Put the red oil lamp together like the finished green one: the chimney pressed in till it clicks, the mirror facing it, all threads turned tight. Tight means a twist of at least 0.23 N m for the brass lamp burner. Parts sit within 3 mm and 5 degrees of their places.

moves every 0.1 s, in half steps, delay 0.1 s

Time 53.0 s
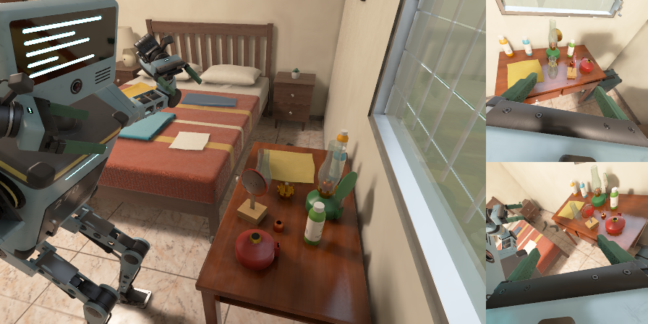C535 R428568377561550562558526422110e405594290 L459579479569550448437505422110e418613554

hold
R500496500 L500494500
R498484500e494482499 L498482500e489480505
R496468501e489466498 L496468501e487464505
R496456501500500498500e490458500 L498458500500500498500e479452507
R500448500e493452504 L500448498e472438511
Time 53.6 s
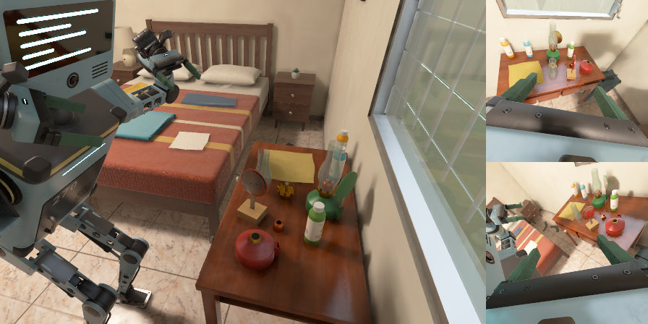C535 R427563378561550562558525422110e404590290 L458574479569550448437506422110e416608555

R500448500e492452502 L500448500e479438507
R500458500e492458500 L500456500e488452503
R500460500e492462500 L500460500e492458502
R500460500e494462501 L500462500e490456502
R500468500e494468499 L500468500e492464502
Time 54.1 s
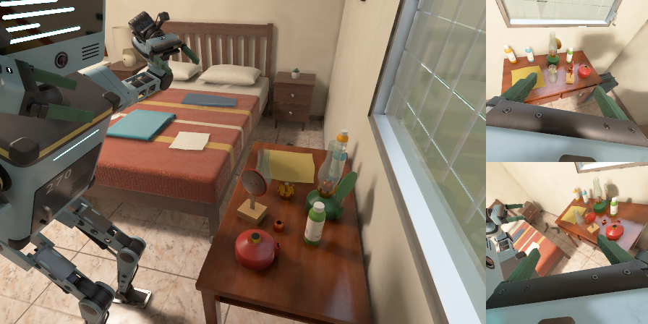C535 R427550378561550562558525422110e402578290 L458560479569549448437506422110e410593557

R500466500e494468499 L500466500e492462502
R502462500e492464500 L502462500e490458502
R502468500e491468498 L502468500e492462502
R502482500e491480496 L502482500500500502500e501478498
R504494499500500502500e493492496 Le503492497
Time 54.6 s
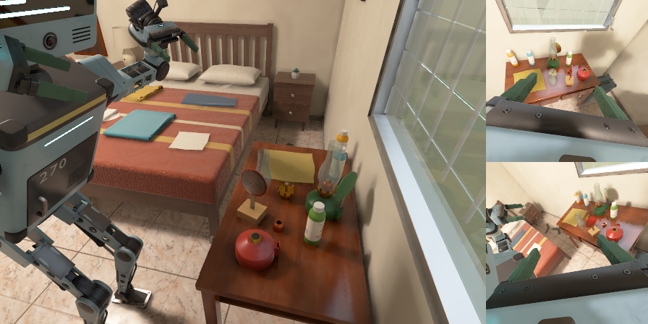C535 R427541378561550562558525422110e400568290 L458552479569550448437506422110e408582558

L502500500
hold
hold
R498498500
B502500500
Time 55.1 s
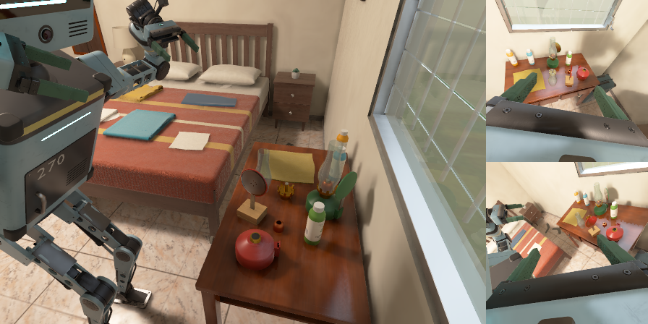C535 R428541378560550562558526422110e399567289 L459551479569550448437505422110e408581557

B511499500
B525498500
B540497500
B551496500
B555496500
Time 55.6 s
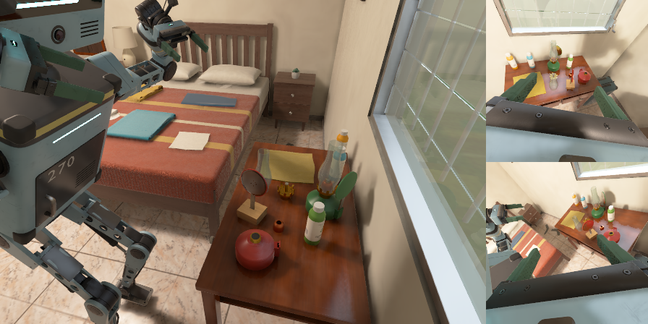C535 R439540374561550562558525422110e408567286 L470551475569550448437505422110e418581554

B553496500
B547496500
B537497500
B522498500
hold
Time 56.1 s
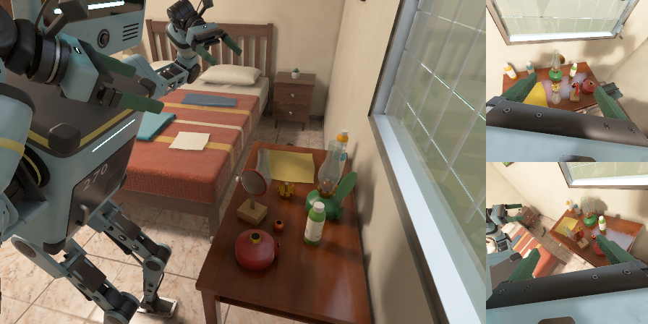C535 R467541365560551562558526423110e436567277 L497552466569551448437505422110e445581545

hold
hold
hold
hold
hold
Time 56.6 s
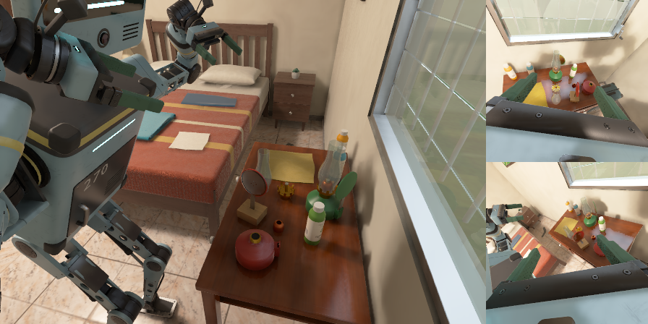C535 R465541366561550562558526422110e436567277 L495551467569550448437505422110e445581545

hold
hold
hold
hold
hold
